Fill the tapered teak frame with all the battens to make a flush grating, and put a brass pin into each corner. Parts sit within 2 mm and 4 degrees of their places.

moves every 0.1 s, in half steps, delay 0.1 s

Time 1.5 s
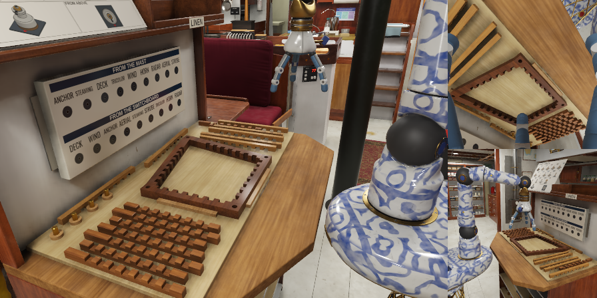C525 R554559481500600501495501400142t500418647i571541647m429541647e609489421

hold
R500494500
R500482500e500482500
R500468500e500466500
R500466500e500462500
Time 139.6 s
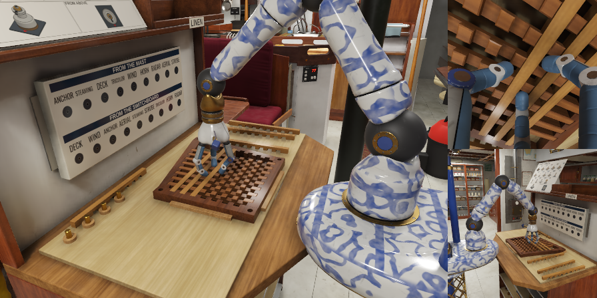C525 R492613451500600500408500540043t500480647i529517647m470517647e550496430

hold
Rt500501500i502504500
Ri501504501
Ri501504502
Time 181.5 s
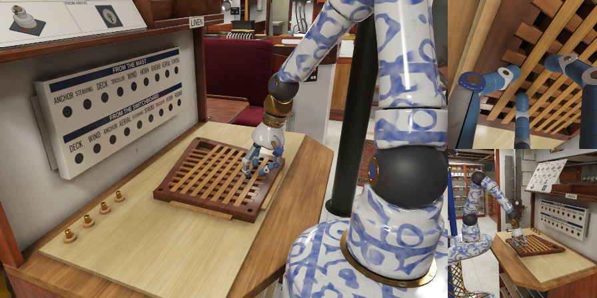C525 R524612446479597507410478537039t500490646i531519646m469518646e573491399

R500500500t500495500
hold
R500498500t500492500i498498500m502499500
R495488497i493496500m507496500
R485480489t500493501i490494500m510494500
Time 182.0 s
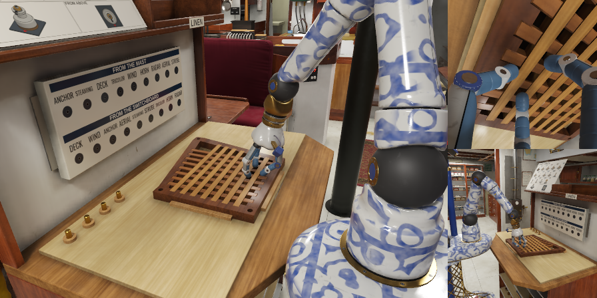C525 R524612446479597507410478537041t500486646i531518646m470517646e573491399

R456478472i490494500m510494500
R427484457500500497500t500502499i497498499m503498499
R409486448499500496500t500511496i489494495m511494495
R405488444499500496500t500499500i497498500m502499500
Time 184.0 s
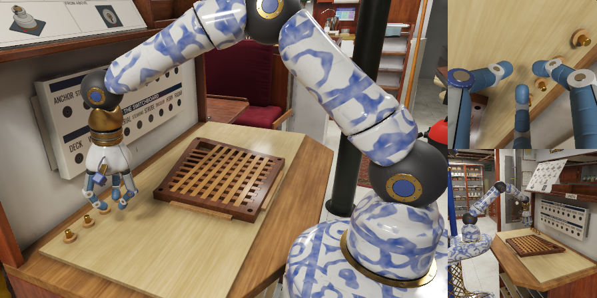C525 R436601394490599505408489537027t500479646i519511647m481510647e518508388

R432500460499500498500
R457502476
R480502488
hold
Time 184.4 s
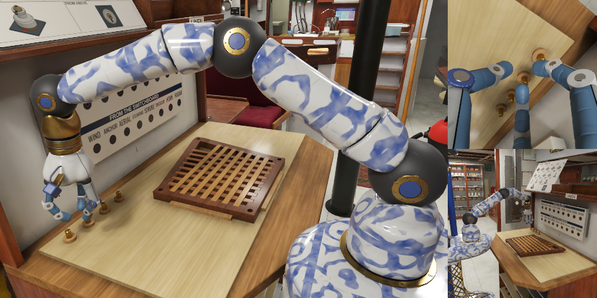C525 R421601386492600504408491537027t500479646i519511647m481510647e506520383

hold
hold
hold
B500499500
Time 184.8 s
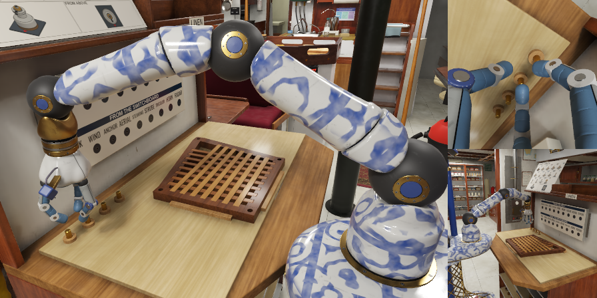C525 R421601385492600504408491537027t500479646i519511647m481510647e506520383

B500493500
B500481500
B499467500
B499456500
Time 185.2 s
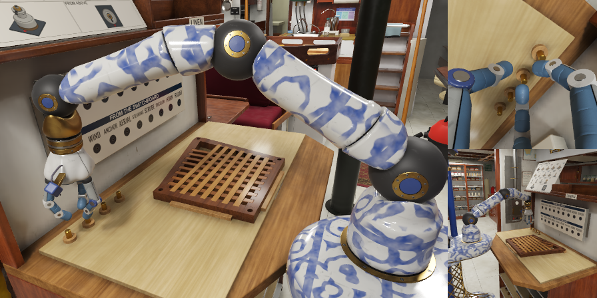C525 R422601389492600505408491537027t500479646i519511647m481510647e507520386

B498449499
B499446499
B499447499
B499453500
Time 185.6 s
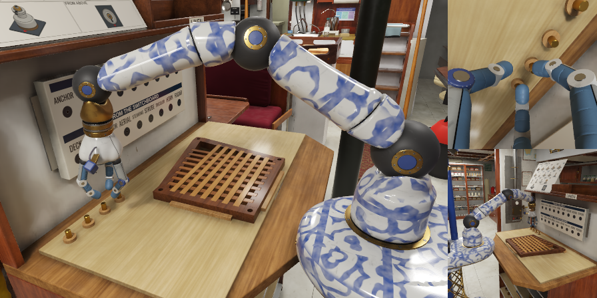C525 R431601410491600504408490538027t500479646i519511647m481510647e515520404

R499500498 B499463500
B499475500
hold
hold
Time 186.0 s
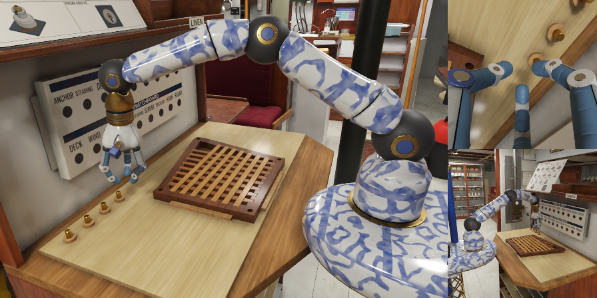C525 R437601423491600504408491538027t500479646i519511647m481510647e522520419

hold
R491506502 B500499500
R482512510
R463522513
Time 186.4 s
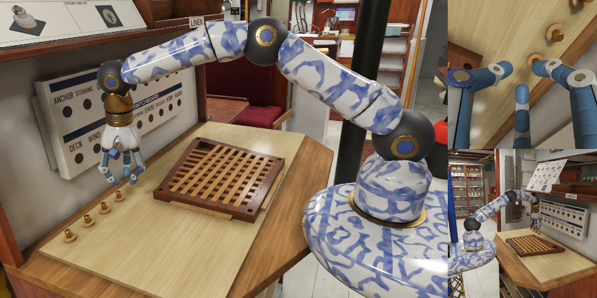C525 R436602422492600504408491538027t500479646i519511647m481510647e522521419

R454528513
R464530510
R481526508
hold
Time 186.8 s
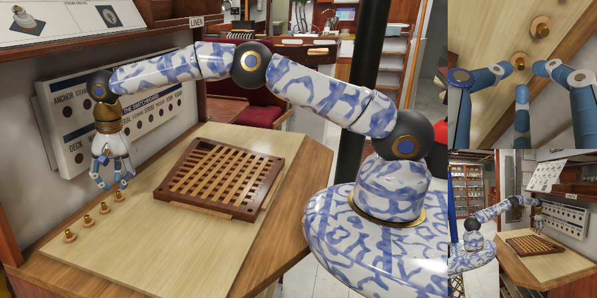C525 R429608425492600504408491537027t500479646i519511647m481510647e515533418

R498504501
R500500500
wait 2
R503508500
R505516503
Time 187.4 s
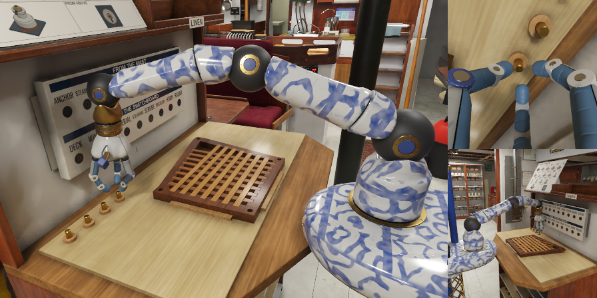C525 R428609425492600505408490537027t500479646i519511647m481510647e514534418

R503520503
R501520502
R500516500
R500512500
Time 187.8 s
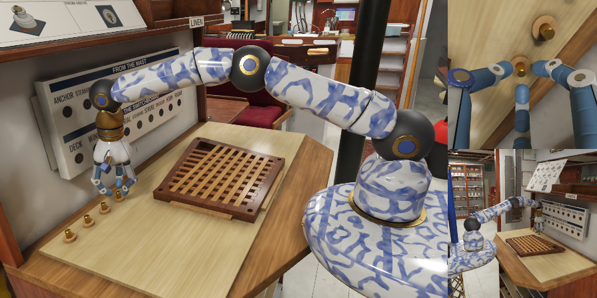C525 R429613425492600505408491537027t500479646i519511647m481510647e514535418

hold
hold
hold
Rt500502501i497498500m503498500
Rt500504501i495497500m505497500
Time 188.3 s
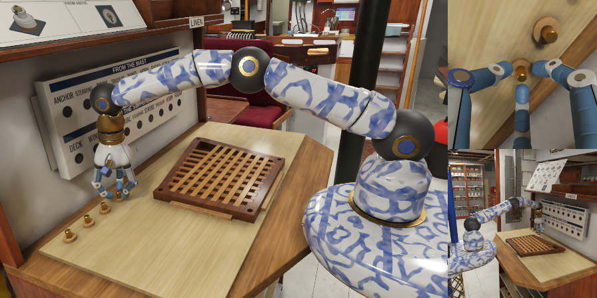C525 R429614425492600505408490537027t500479646i519511647m481510647e514535419

Rt500505500
Rt500506500i495497500m505497500
Rt500506500i495497500m505497500
Rt500505500i495497500m505497500
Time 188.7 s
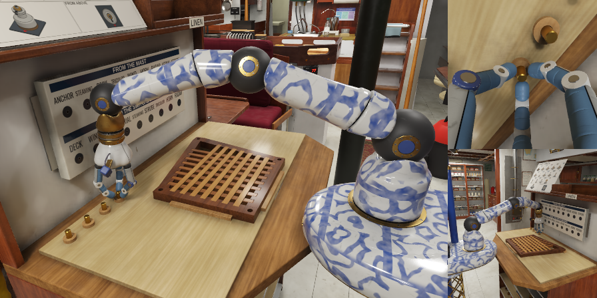C525 R429614425492600505408490537015t500485647i513508647m487507647e514535419

Rt500506500i495497500m505497500
Rt500502499i498499499m502499499
Rt500504497i494497496m506497496
Rt500507495i490494493m510494493
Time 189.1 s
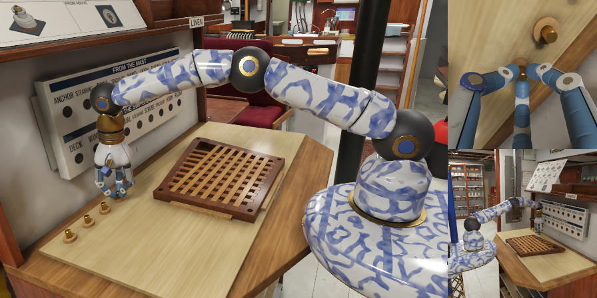C525 R429614425492600505408490537009t500488648i511506648m489506648e514535419

Rt500510495i488493493m513493493
hold
Rt500509496m511494494
Rm511493493
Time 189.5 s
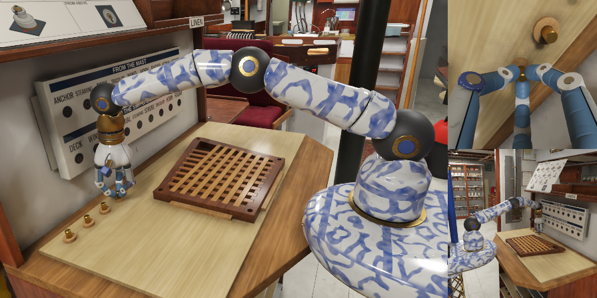C525 R429614425492600505408490537007t500488646i510506646m490506647e514535419

hold
R500496500
R500482500
R505466503
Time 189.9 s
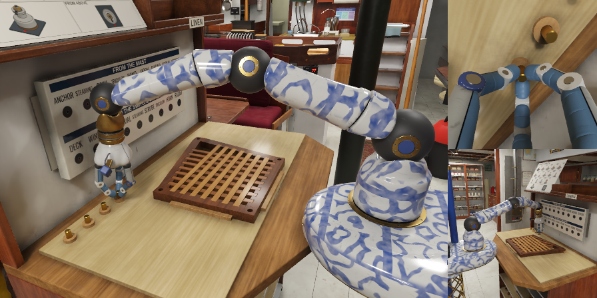C525 R429614425492600505408491537007t500488646i510506646m490506647e514535419

R525458521
R549460539
R566468559
R574480571500500497500
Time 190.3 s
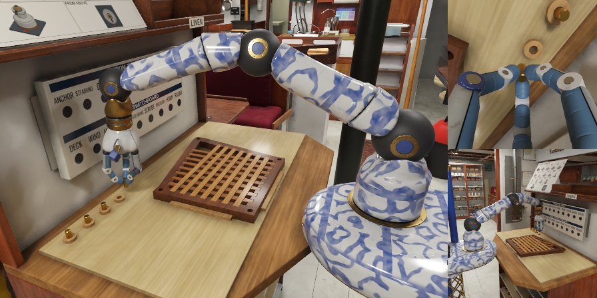C525 R435606431491599505408490537007t500488646i510506646m490506647e519527421

R575490578
R573492585
R568492586e549472545
R564494590500500497500e544482546
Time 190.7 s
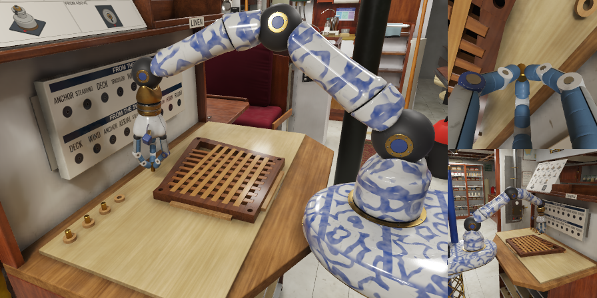C525 R450603448492600505408491538007t500488646i510506646m490506647e530516430

R559496591
R556496594499500496500
R552496598
R547498602
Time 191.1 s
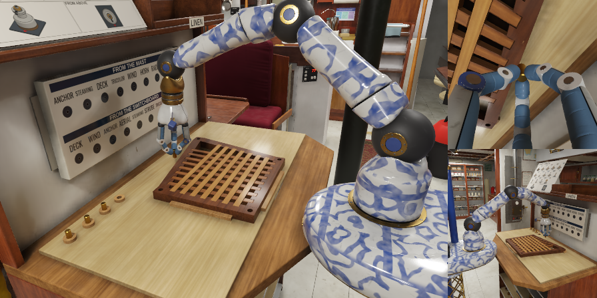C525 R463603467494600504408493537007t500488646i510506646m490506647e539513439

R544500602
R539500601
R534500605499500498500
R527504606
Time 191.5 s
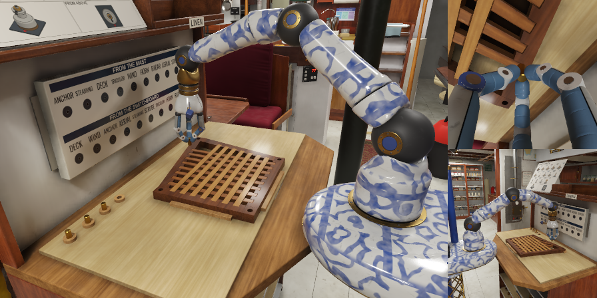C525 R472603488495600503407494537007t500488646i510506646m490506647e544516447

R520508604
R516510596502500499500
R510516568
R503520537
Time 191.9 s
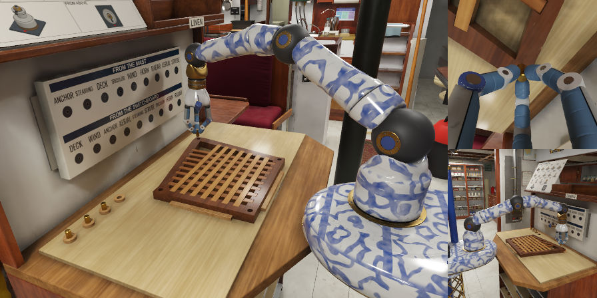C525 R476604508496600503407495537007t500488646i510506646m490506647e543528456

R499514514
hold
hold
hold
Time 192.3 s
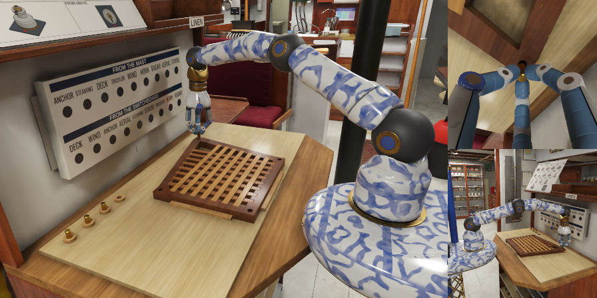C525 R476607511496600503407495537007t500488646i510506646m490506647e541533458

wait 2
R500502497
R500506497
R502508499500500503500
R500510500i490493494m510492494
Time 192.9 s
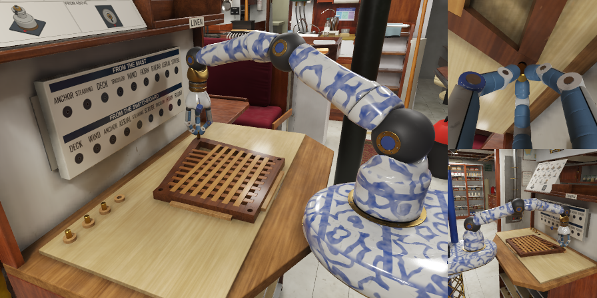C525 R476607511496600503407495537007t500488646i510506646m490506647e541532458

R500510500
R500512500
R500500500
hold
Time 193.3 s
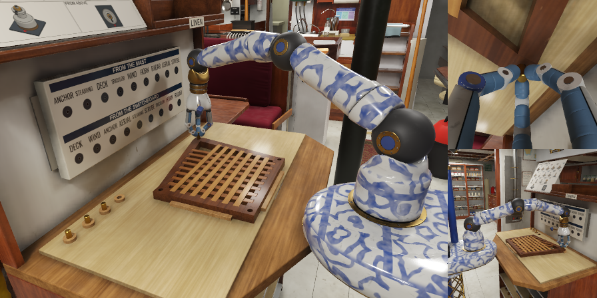C525 R476609511495600503407494537007t500489646i510506646m490505647e542532458

hold
hold
hold
hold
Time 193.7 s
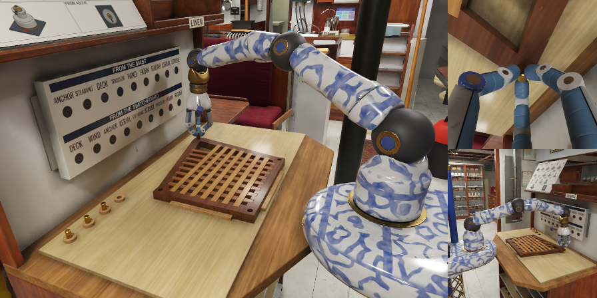C525 R476609511495600503407494537007t500488646i510505646m490505647e542532458

R500500500
R500498500
R500494500500502497500
hold
R500498500
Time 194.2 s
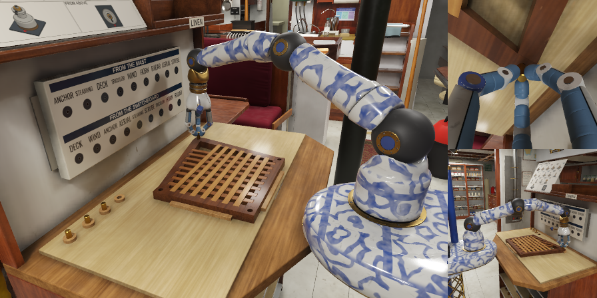C525 R476608511495600503408494538007t500488647i510505646m490505647e542532458

R500504500
R500508500
R500510500
R500512500
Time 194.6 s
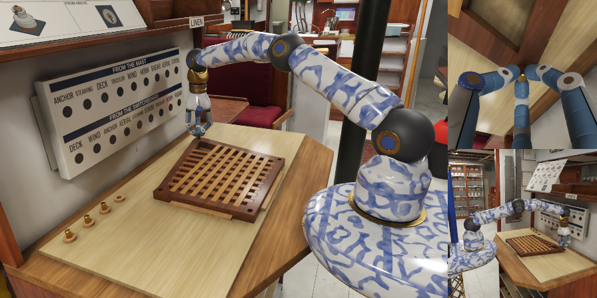C525 R476609511496600503408495538007t500488646i510505646m490505647e541533458

R500498500
R500498500
hold
hold
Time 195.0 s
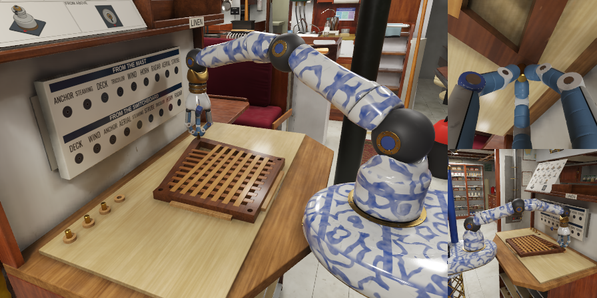C525 R476609511496600503408495538007t500488646i510506646m490505647e541533458

hold
hold
R501498502
R501496502500498503500
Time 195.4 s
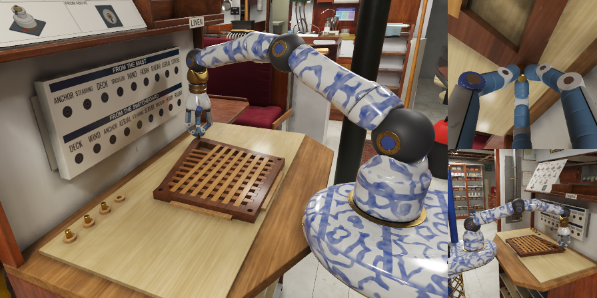C525 R476609511496600503408495538007t500488646i510506646m490505647e541533458

R500494500
hold
R499500498
R500506500
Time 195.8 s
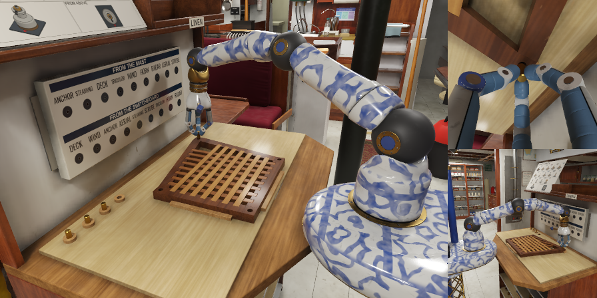C525 R476608511495600503407494537007t500488647i510505646m490505647e542532458

R500510500
R500512500
R500512500
R502510499
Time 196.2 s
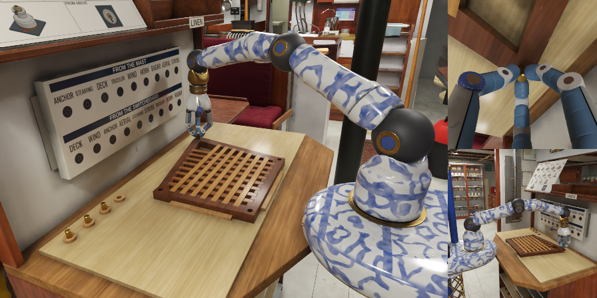C525 R476610511495600503407494537007t500488647i510505646m490505647e542533458

R502508499
Rm511493493
hold
hold
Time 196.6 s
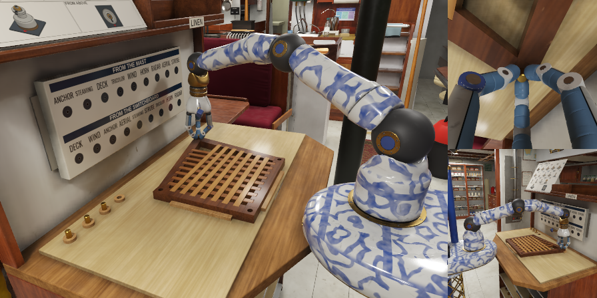C525 R476611511495600503407494537007t500488647i510506646m490505647e542533458

Rt500507497i493495497m508495496
Rt500502499i498499499m502498499
Rt500499500i501500500m499500500
Rt500498500i501501500m499500500
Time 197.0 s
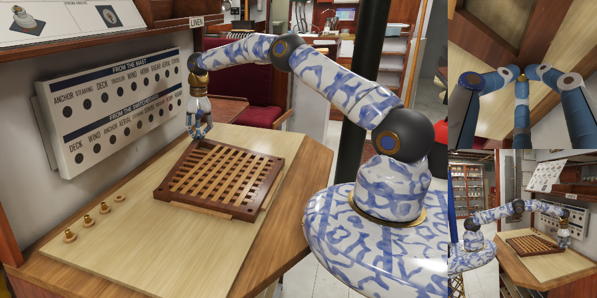C525 R476611511495600503407494537008t500488647i510506647m490506647e542533458

Rt500498500i502501500m498501500
Rt500498500
Rt500494500i505503500m494503500
Rt500493500i506504500m494504500
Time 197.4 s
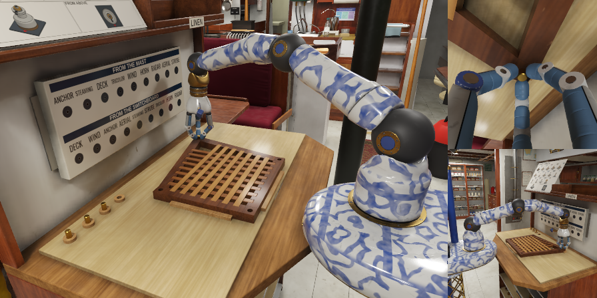C525 R476611511495600503407494537012t500486647i512507647m487507647e542533458

hold
hold
hold
hold
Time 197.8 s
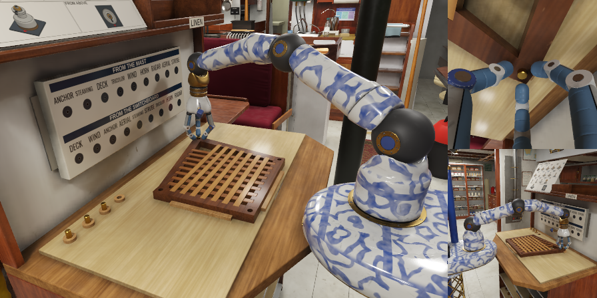C525 R476611511495600503407494537026t500479647i518511647m482510647e542533458

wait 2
R496488493
R492478481
R479472450
R465474422
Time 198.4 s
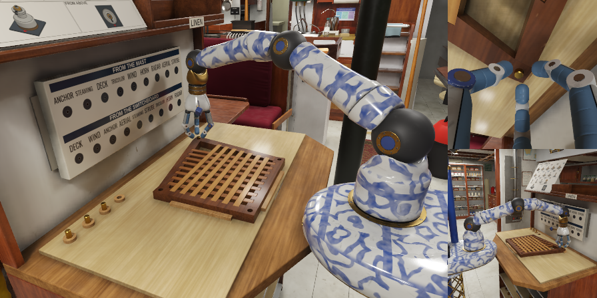C525 R475608508495600503407494537026t500479647i518511647m482510647e542531457

R458476404
R456478398
R456480398
R456482398
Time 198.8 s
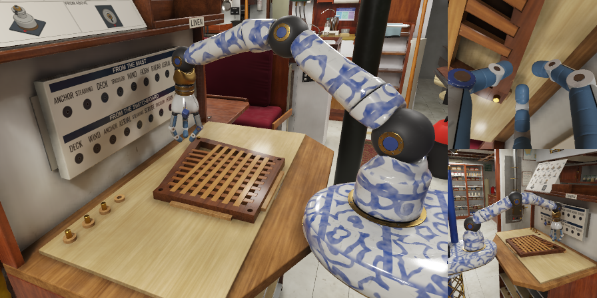C525 R466604489494600504407493537026t500479647i518511647m482510647e539522449

R457484403498500501500
R461488407
R469494429
R478500453
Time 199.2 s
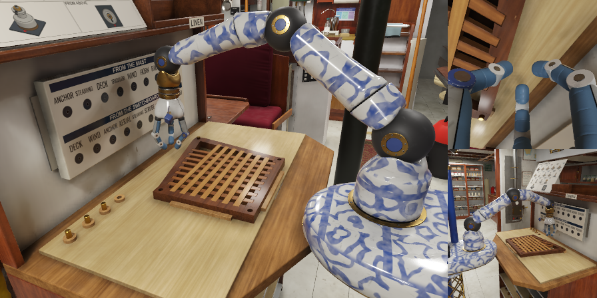C525 R457601469494600503408493537026t500479647i518511647m482510647e536517440

R490502479
hold
hold
hold
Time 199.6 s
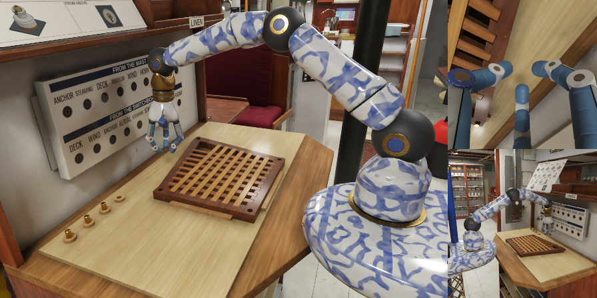C525 R455601465494600503408493537026t500479647i518511647m482510647e534517437

B500502500
B500509500
B500519500
B501529500
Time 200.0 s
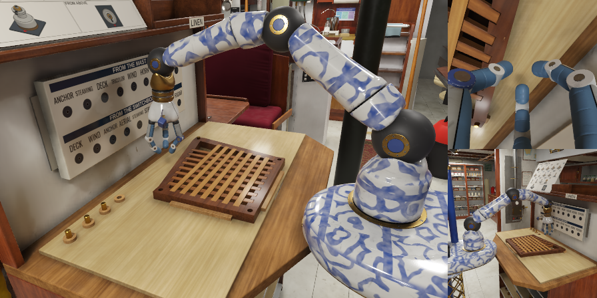C525 R455601463494600503408493538026t500479647i518511647m482510647e533517436

B501537500
B501545500
B501550500
B501554500
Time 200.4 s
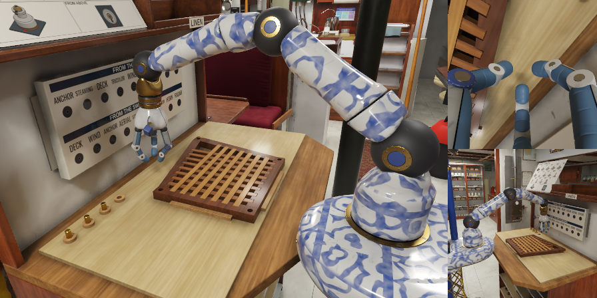C525 R448601448494600503408493537026t500479647i518511647m482510647e528517423

B501555500
B501555500
B501552500
B501548500
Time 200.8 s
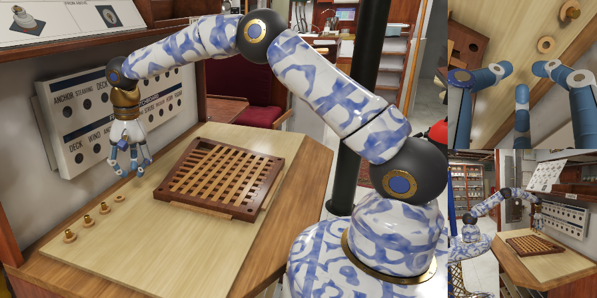C525 R438601427494600503408493537026t500479647i518511647m482510647e518517402

B501542500
B501535500
B500525500
B500515500
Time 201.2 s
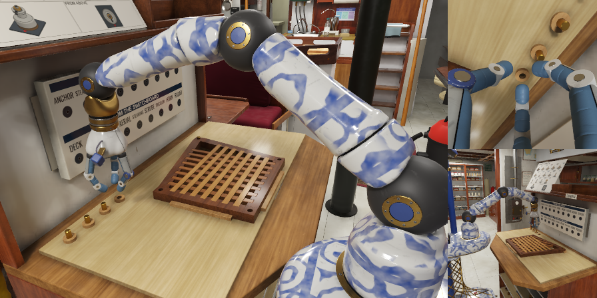C525 R431601412494600503408493537026t500479647i518511647m482510647e511517386

hold
hold
hold
hold
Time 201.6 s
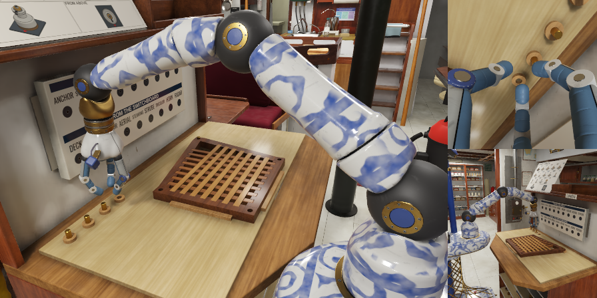C525 R431601410494600503408493537026t500479647i518511647m482510647e509517383

hold
hold
R494506502
R485512507
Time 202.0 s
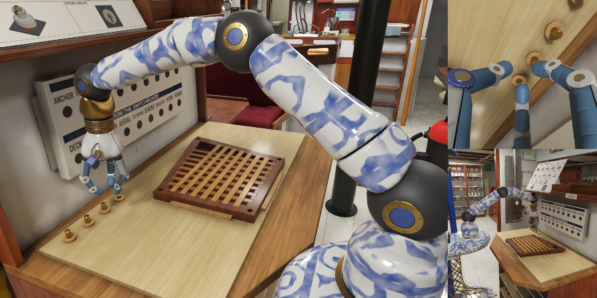C525 R431601410494600503408493537026t500479647i518511647m482510647e509517383

R473522515
R467530517503500500500
R473530512
R487524506501500502500
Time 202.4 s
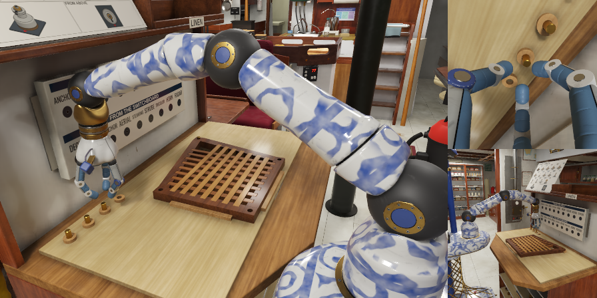C525 R425606413494600504407493537026t500479647i518511647m482510647e505524384

hold
R500504500
hold
hold
R499508498
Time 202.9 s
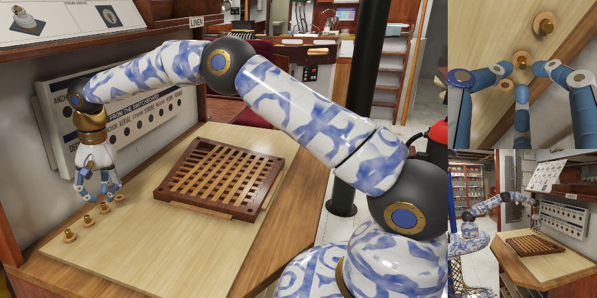C525 R424609413493600504408492537026t500479647i518511647m482510647e503527384

R496516495
R496522495500498500500
R499520498
R500516500
